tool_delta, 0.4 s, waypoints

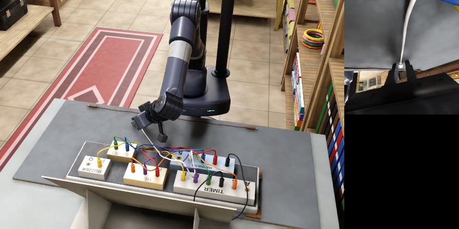R -114 873 1009, -49 70 51, -72 0 -70, 22. Base. Camera 1022, 0 64 77, 100 -1 0

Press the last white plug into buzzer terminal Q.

R501499501500500500478 B500500500
